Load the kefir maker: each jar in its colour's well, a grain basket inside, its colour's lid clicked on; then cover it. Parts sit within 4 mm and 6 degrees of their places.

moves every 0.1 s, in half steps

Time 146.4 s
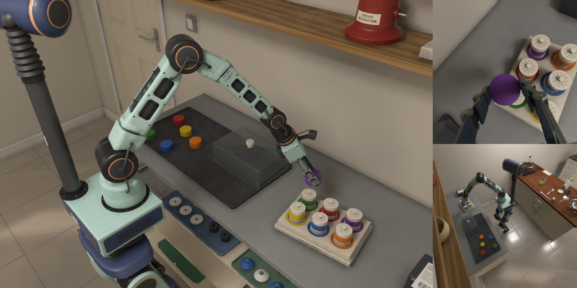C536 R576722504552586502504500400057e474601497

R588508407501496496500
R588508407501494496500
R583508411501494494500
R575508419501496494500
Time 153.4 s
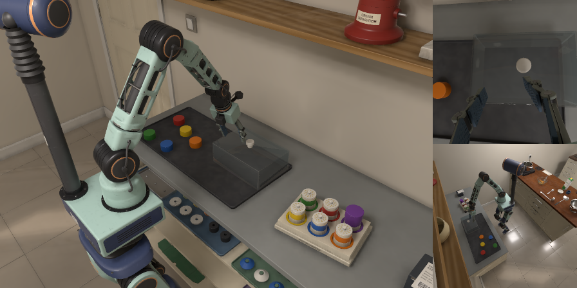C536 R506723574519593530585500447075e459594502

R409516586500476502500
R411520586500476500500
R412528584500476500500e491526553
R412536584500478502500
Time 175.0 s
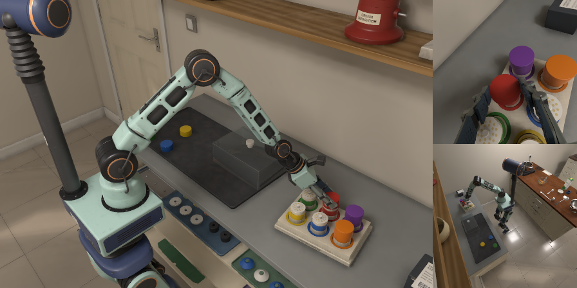C536 R586734490564576498497500400056e485613498

R506508501502500513500
R504508501501500515500
R504508499501498516500
R502514498501498515500
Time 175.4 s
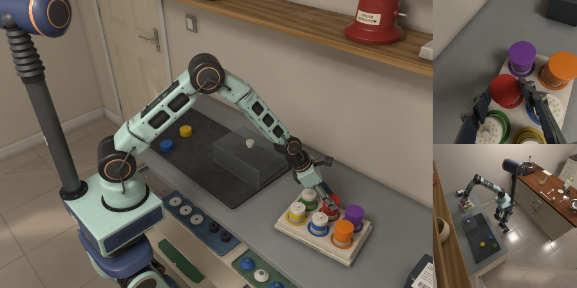C536 R587736490556583498497500400056e489613490

R502520498502500511500
R500524500501500506500
R498532502
hold
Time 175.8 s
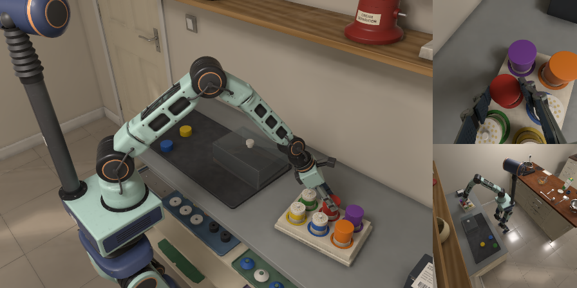C536 R588737490554584499497500400056e491614486

hold
R498524500
R498516500
R498506500
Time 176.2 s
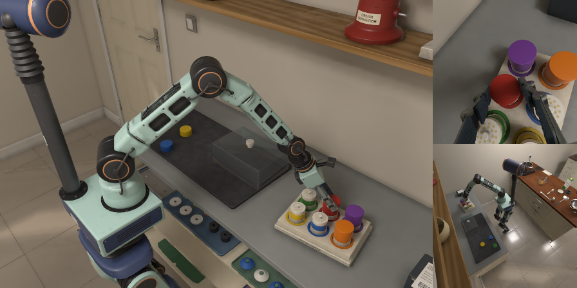C536 R588737490553585499497500400056e490614486

R498496500
R498494500
hold
R500496500
hold
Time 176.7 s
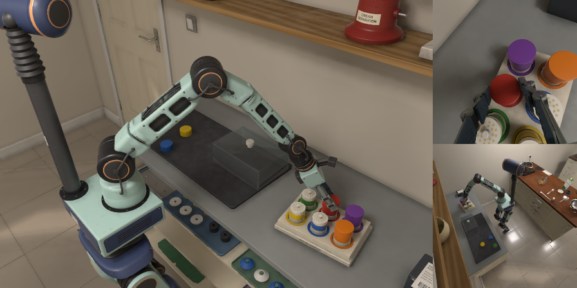C536 R587737490552586499497500400056e490614485

hold
R500502502
R500506500500500500512
R500506500
hold
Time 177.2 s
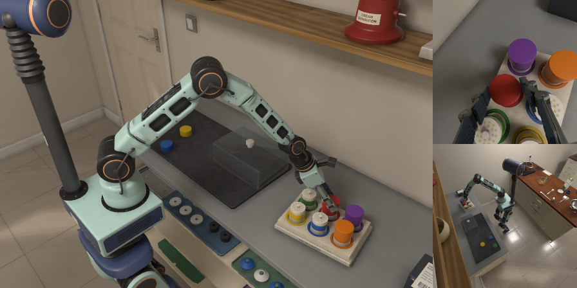C536 R588737490552585499497500400067e490614485

hold
hold
hold
R500478500
R498454502
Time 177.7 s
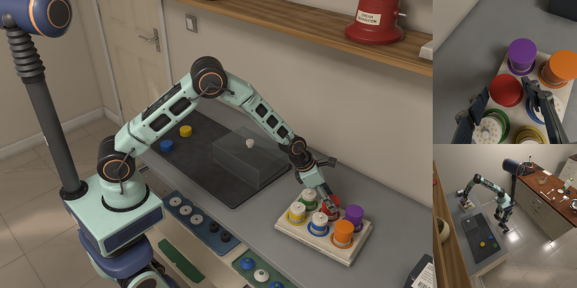C536 R588736490552585499497500400069e490613485

R491432506500498500500
R476424518500494502500e458452473
R449438539499486504500e451450478
R423464558499478504500
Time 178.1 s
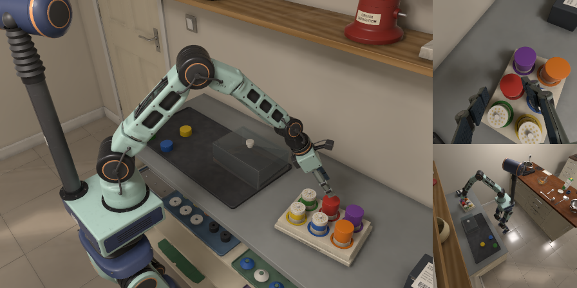C536 R582721495551586501502500400069e481603481

R408492571499474504500
R403506576499472506500
R401512576499470506500
R401512576499470506503
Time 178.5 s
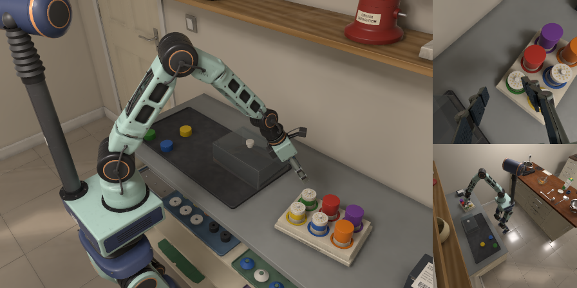C536 R561721511547587511523500403069e471596483

R399512578499472506500
R401510576499472506500
R399512576498470508500
R399512576498470508500
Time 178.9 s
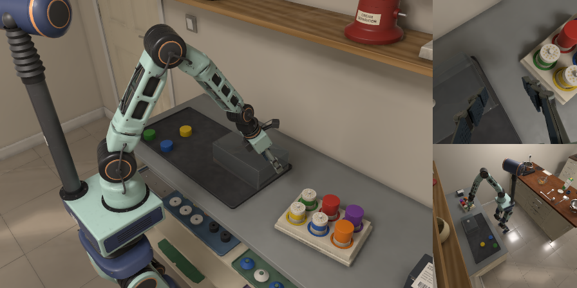C536 R539723528541589519544500410072e463591487

R399510576499472506500
R399512576497472505500
R399512578497470505500
R401510576497472505500
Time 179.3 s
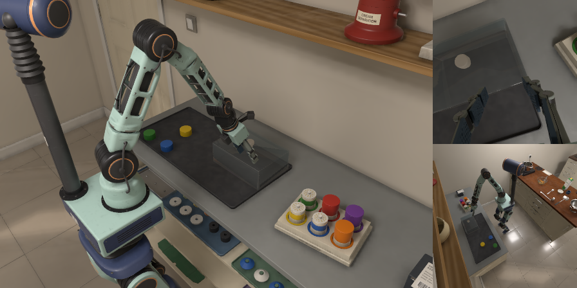C536 R517725545532591526563500422072e456590493

R402510574497472504500
R397510575497470504500
R400510574497472505500
R402510574497472505503
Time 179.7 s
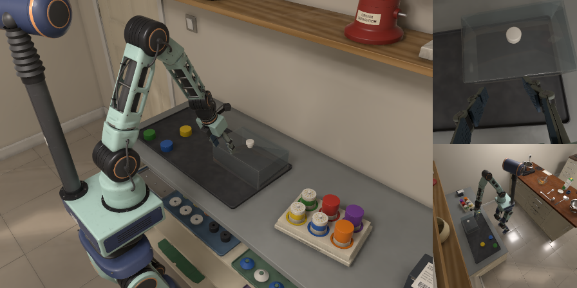C536 R498727560525592529576499435072e450589501

R402512574497472504500
R399514576497470504500
R402516574495470503500e494516540
R402520572495472503500e493520545
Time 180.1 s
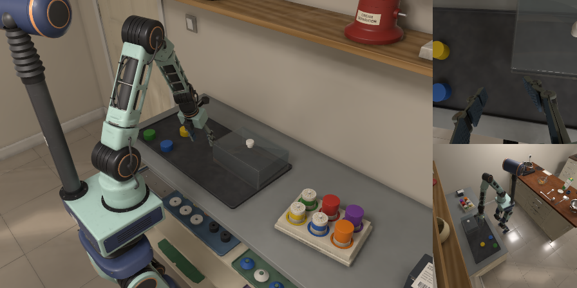C536 R473730578515594530590499456074e447592510

R402522574497472504500e490524551
R400522574498472502500e489526553
R402526572496472501500e489532555
R402528570496472501500
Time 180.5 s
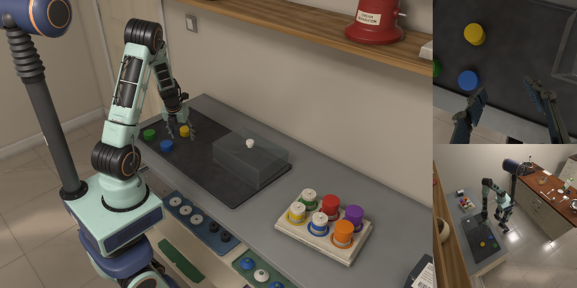C536 R452735595508595529597499476074e444598522

R407528567498474502500
R418526561498476502500
R438520547498482502500
R459514531500488502500
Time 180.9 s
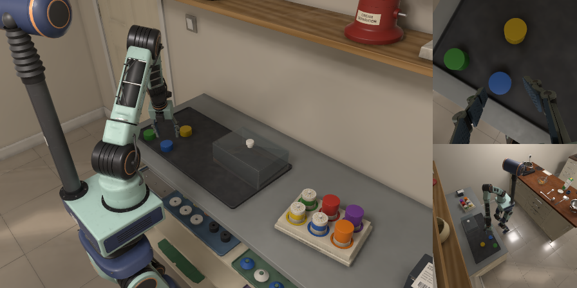C536 R434741608502596527600500493074e441606533

R479506514
hold
hold
R502500500
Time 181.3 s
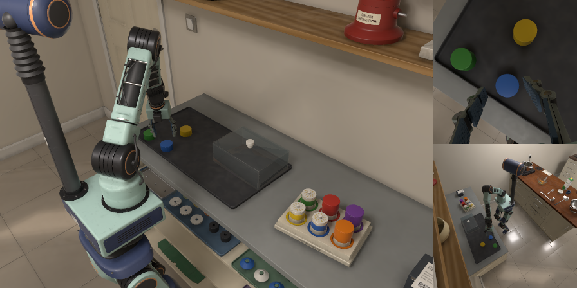C536 R431742610501596527600500496074e441608534

R502504500
R500518500
R500534500
R502548500
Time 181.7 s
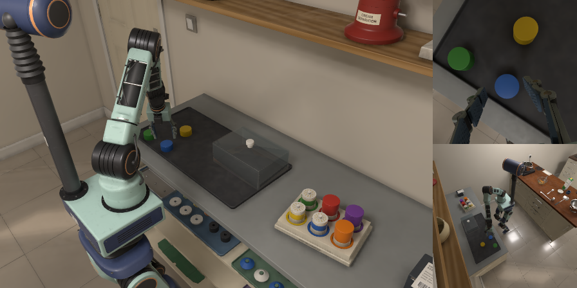C536 R432746610501596527600500496074e440610537

R502552500
R500548498
R498536500
R500518500
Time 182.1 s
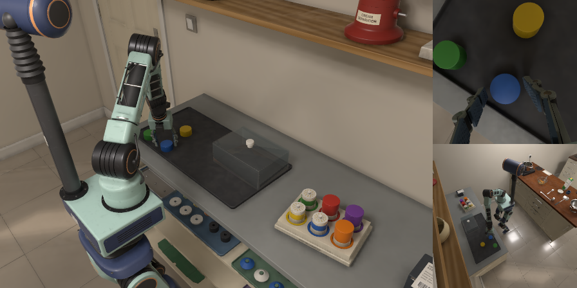C536 R432756610501596527600500496075e438616542

hold
R500500500
R500500500500500500473
hold
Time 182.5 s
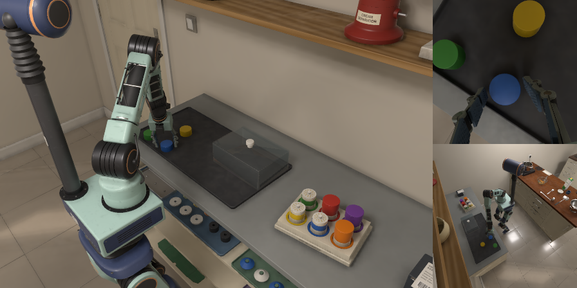C536 R432757610501596527600500496074e438616542

hold
hold
hold
hold
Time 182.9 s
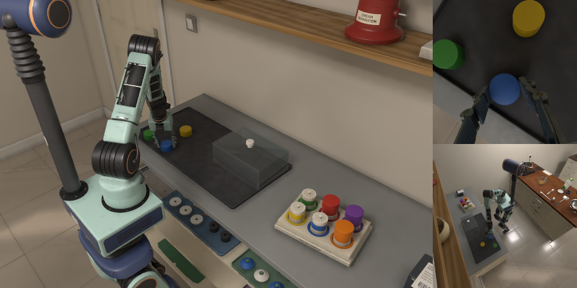C536 R432757610501596527600500496057e438616542

hold
hold
R500478500
R504456499
R517436485500504500500
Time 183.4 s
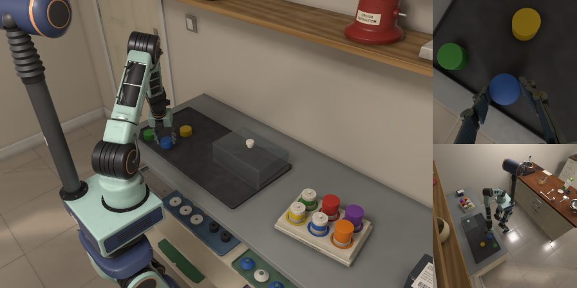C536 R433750610501596528600500495057e439613540

R533430468500510500500
R556444446502516500500
R576466427502522500500
R587482420502524500500
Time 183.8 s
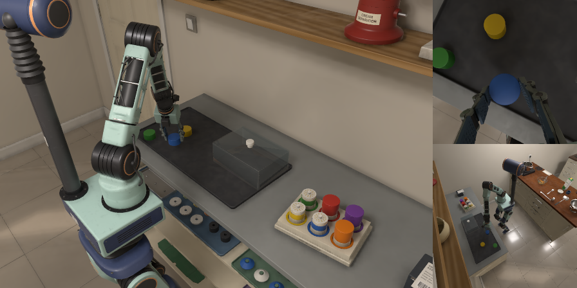C536 R446739596505596529598500482057e442602527

R590484418500526498500
R586486417500526498500
R588486418500526498500
R590484418502526498500
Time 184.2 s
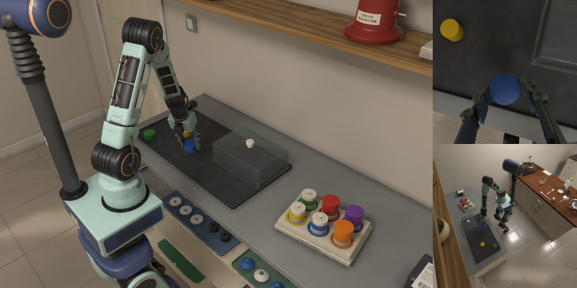C536 R463736580511595529594500465057e445594516

R588484418502524498500
R588486416500526498500
R588486418500526498500
R588484418502526498500
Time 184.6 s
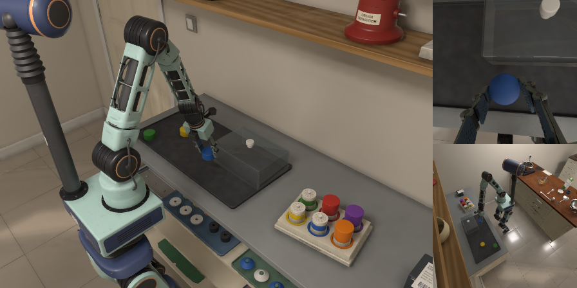C536 R484733559518594528584500445057e450590504

R588484418502526498500
R588484418500524498500
R590486418500524498500
R590484416501526496500
